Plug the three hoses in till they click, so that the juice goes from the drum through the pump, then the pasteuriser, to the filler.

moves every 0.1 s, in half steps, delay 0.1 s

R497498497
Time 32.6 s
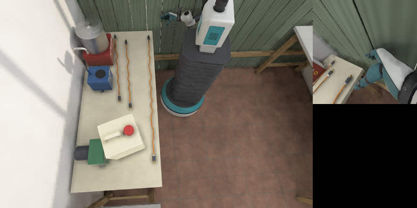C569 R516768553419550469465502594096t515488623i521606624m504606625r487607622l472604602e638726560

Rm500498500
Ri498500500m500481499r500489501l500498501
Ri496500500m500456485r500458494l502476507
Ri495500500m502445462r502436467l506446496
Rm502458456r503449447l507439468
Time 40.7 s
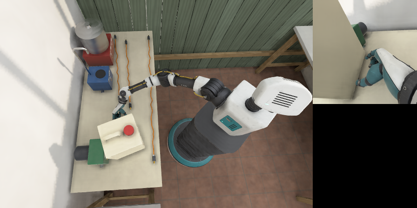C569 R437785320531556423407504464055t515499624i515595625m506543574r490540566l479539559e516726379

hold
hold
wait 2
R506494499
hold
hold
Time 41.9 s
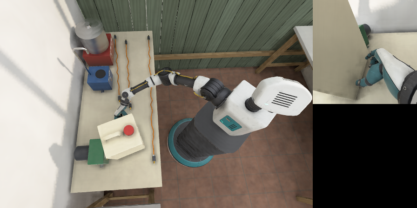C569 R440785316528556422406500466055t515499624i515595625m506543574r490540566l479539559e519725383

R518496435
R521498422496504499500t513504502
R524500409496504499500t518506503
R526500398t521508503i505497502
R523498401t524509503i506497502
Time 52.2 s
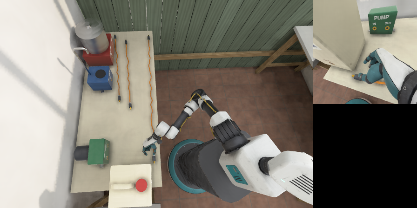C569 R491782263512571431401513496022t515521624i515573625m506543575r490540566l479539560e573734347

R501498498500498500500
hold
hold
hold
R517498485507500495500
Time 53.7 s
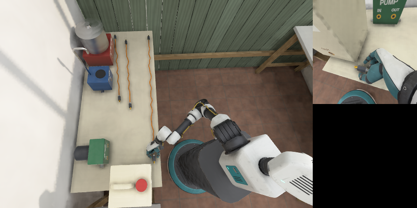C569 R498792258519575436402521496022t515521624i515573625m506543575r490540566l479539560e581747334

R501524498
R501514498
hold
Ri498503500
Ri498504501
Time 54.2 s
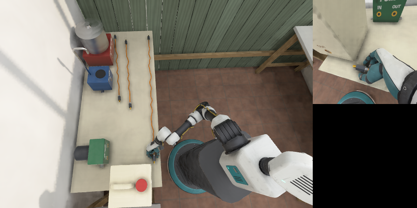C569 R497796258518575436402519496020t515521624i516570625m506543575r490540566l479539560e583750331

Rt500505500i498499501
R503506500i499499501
R504504501i499498500
Rt500504500i499496500
hold
R504504498t500503500i499497500
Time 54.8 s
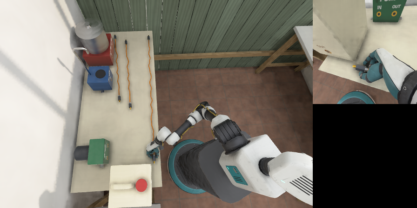C569 R497796258518575436402520496014t515526624i516568625m506543575r490540566l479539560e583750331

Rt499503500i499496500
Rt500503500i500496500
Rt500503500i500496500
R502500501t500502499
R498482509t501509497i501491497m500500498r500500498l500500498
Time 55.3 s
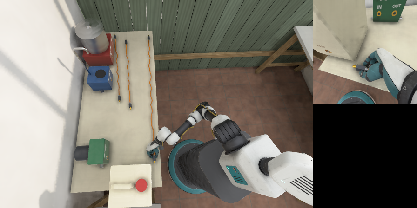C569 R497796258518575436402520496008t515530624i516564626m506543575r490540566l479539560e583750331

R489462517501502498500t501517495i502484494m500500497r500500497l501500497
R468454518501508498500t501513497i502488496m500500497
R446462516500514497500t501507498i501494498m500500497r500500497l501501497
R428474509499520494500t501507498m500500497r500500497
R418484506499524494500i500494498m500500497l500500498
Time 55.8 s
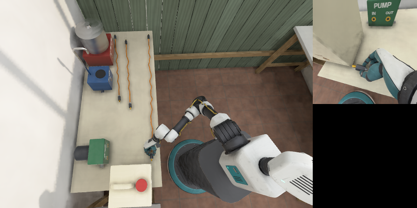C569 R491788262516575436402522501007t515531624i516562625m506543571r490540563l479539557e575743339

R417492505499528494500m500500497r500500497l500500498
R418494506501532493500t501509498i501493498m500500497l500500498
R427494508499534492500t501511497i501491497m500500497r500501497l500501498
R434496509498536490500t501513496i501489496m500500497l500501498
R443498511498536490500t502514496i502487496m500500497r500501498l500501498
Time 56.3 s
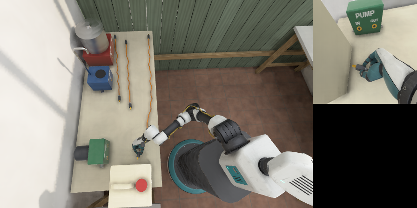C569 R469786265504573432408529526007t515531624i516562625m506543567r490540559l478540553e564750327

R448500510498534490500t502516495i502485495m500501498r500501498
R452500512495534491500t503518494i503483494m500501498l500501499
R453498511495534491500m500501499r500501499
R458498510495534491500t503515495i503486495m500501499r500502499
R464498510496536492500t503517495i503484495
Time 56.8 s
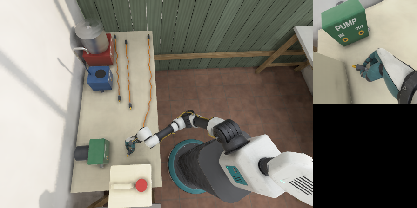C569 R454787268489570430423539551006t514532624i516562625m506544563r490542556l478542551e556753316

R470500509495536493500t503515495i502485495
R475500508495536493500t503517494i501483494
R480498509495534493500t503515495i501485495
R482498509495534493500t503509498i501491498
R482498506495534493500t503507498i501493498
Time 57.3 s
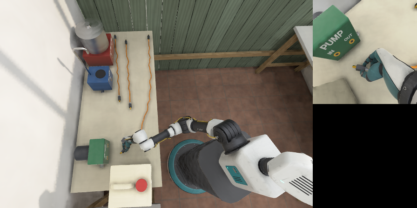C569 R445787271472568433446547570006t514532624i515562625m506545563r490543556l478542551e551755307

R482500506493534492500
R481498508492536494500t504507498
R484498507494536495500
R484498507493534497500
R482498506493534497500
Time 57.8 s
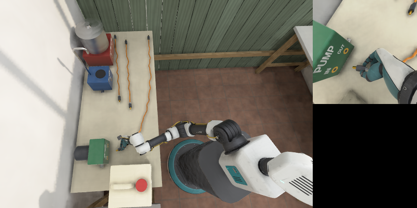C569 R439788274455567440474554580007t515531624i515562625m506545563r490543556l478542551e546755299

R484500507493536497500
R484498507493534497500t502508498i501492498
R485498506491530498500t502507498
R488496506493524499500
R495496503496514499500t501507499
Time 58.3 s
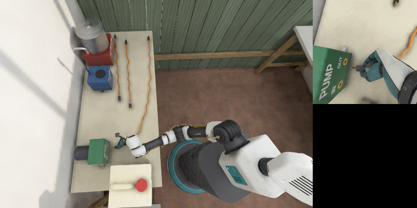C569 R434788276441564451500561579007t514532624i515563625m506545563r490543556l478542551e541754293

R500496500500506500500
hold
Rt503510497i502489497
R503496500t503513496i502487496
Rt503515495i502485495
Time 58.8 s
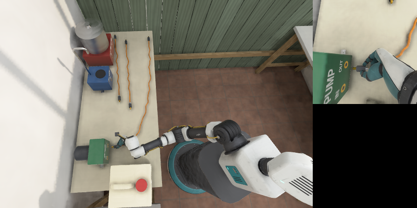C569 R432788277438563454505562578007t513532624i516562625m506545563r490543556l478542551e540753291

Rt503512497i502487496
Rt503508498i501491497
Rt503509498i501490497
Rt503508498i501491497
hold
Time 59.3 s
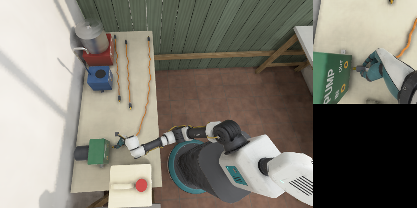C569 R433788277438563454505562578007t513532624i515562625m506545562r490543556l478542551e540753292

hold
Ri501491498
R503494500
hold
hold
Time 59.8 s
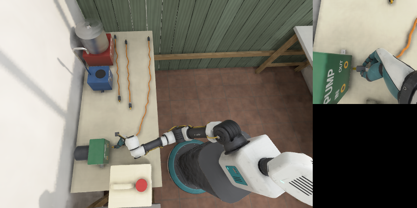C569 R433788277438563454505562578007t513532624i515562625m506545562r490543556l478542551e540753292

hold
hold
hold
hold
hold
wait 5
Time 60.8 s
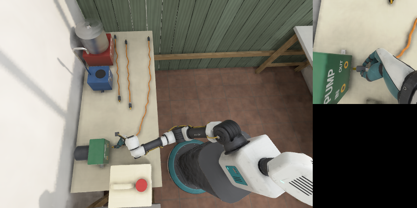C569 R433788277438563454505562578007t513532624i515562626m506545562r490543556l478542551e540753292

hold
hold
hold
hold
hold
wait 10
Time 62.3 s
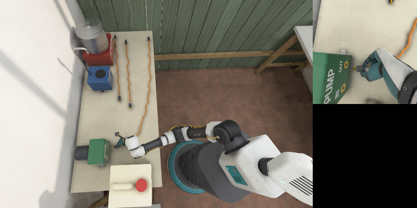C569 R433788277438563454505562578007t513532624i515562626m506545562r490543556l478542551e540753292

hold
hold
hold
hold
hold
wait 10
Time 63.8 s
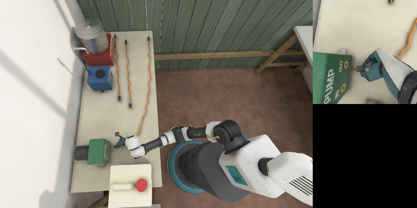C569 R433788277438563454505562578007t513532624i515562626m506545562r490543556l478542551e540753292

hold
hold
hold
hold
hold
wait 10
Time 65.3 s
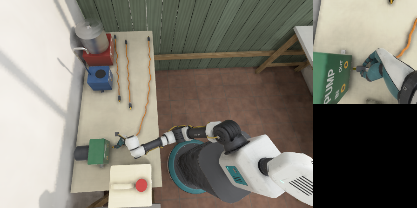C569 R433788277438563454505562578007t513532624i515562626m506545562r490543556l478542551e540753292

hold
hold
hold
hold
hold
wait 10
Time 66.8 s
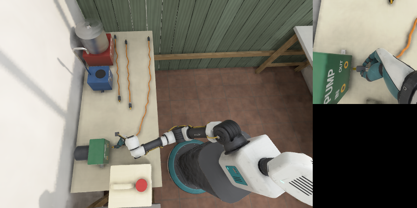C569 R433788277438563454505562578007t513532624i515562626m506545562r490543556l478542551e540753292

hold
hold
hold
hold
hold
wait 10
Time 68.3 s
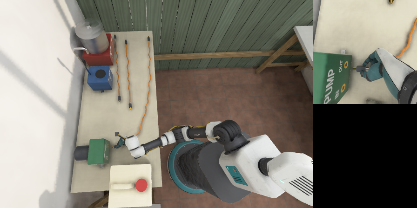C569 R433788277438563454505562578007t513532624i515562626m506545562r490543556l478542551e540753292

hold
hold
hold
hold
hold
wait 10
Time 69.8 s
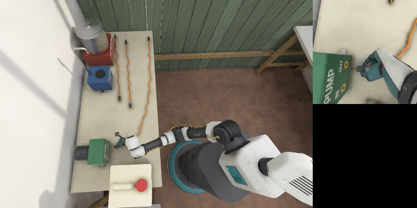C569 R433788277438563454505562578007t513532624i515562626m506545562r490543556l478542551e540753292

hold
hold
hold
hold
hold
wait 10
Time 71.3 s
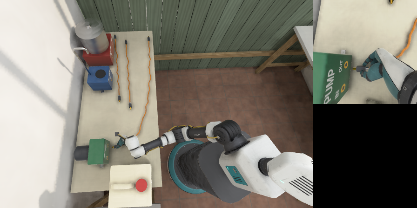C569 R433788277438563454505562578007t513532624i515562626m506545562r490543556l478542551e540753292

hold
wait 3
R497492500500506497500
R493488502501512496500t503511497i502488496
R490486502501514496500t503513496i502486495
R492488501501514496500t503512497i502487496
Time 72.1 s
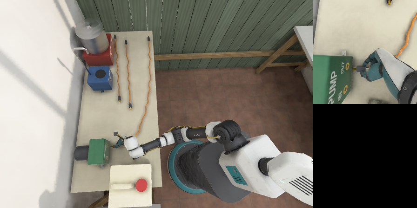C569 R431787278437565458511562578007t513532624i516562625m506545562r490543556l478542551e539752290

R489488501500514497500t504515496i502485495
R486490502500512497500t504517495i503482494
R484492500t504520493i503480492
R486492499t504517495i503482494
R486494499t504515496i502484495
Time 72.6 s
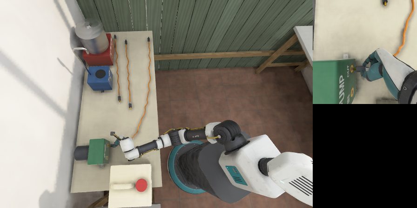C569 R427786278435566463519561577006t512532624i515561625m506545562r490543556l478542551e533749286

R485492496500502500500t505517495i503483494
R490494497t504516495i502484494
R491494495500504500500t505517494i503481493
Rt505520493i504478492
Rt506522492i504476491
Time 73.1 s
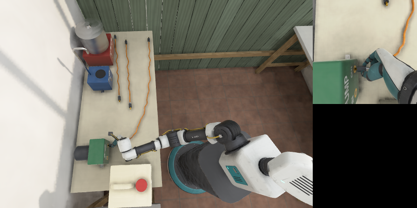C569 R424785278435567465521561576005t511533624i515562625m506545562r490543556l478542551e530746284

Rt507524491i505474489
Rt507525490i505472488
hold
hold
R499494494499498502500t508532485i506465482
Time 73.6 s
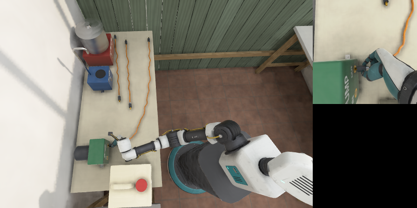C569 R424785278435567465521561576004t511534623i517562626m506545562r490543556l478542551e530746283

R502494494499496502500t508534484i505463481
hold
Rt508535483i507463480
R499492494500502500500
R495492493501506498500
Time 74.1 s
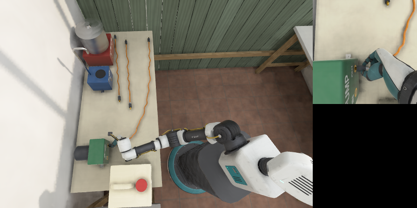C569 R424785278435567464520561577004t511534623i516562626m506545563r490543556l478542551e530747284

R492492494500506497500
R492492494500506497500
hold
hold
hold
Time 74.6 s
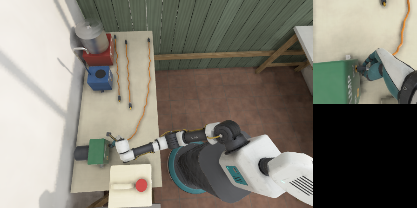C569 R423785278435569468526560576004t510535623i516562626m506545563r490543556l478542551e528744281

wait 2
R491496492499502502500
R486496492499504502500
R483494492498504499500
R482492491498506499500
hold
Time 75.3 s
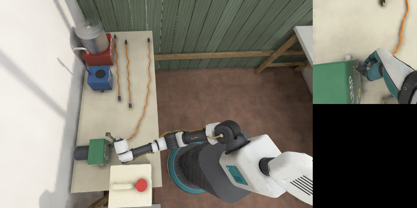C569 R422785278436570469529560575003t508536623i515563626m506545563r490543556l478542551e526743279

hold
hold
R483492492499502502500
R482492491500504500500
R480492489500504500500
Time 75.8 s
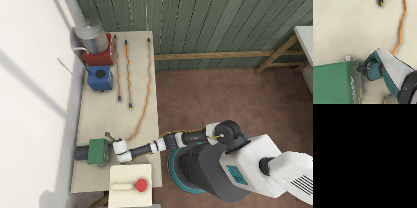C569 R422785278436571471532559574002t506538622i515564626m506545563r490543556l478542551e525741278

R479492488499504502500
hold
R482494491
Rt514528486
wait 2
R493494492501494506500
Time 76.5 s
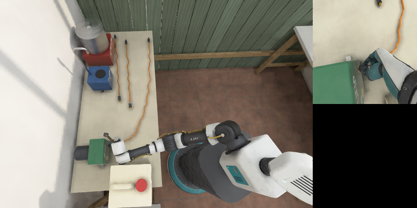C569 R421785277436572473535559573000t504540621i515566626m506545563r490543556l478542551e522739276

R503494493499490507500
R505494494
R499494494
R493492492500504500500
R488492490498508499500
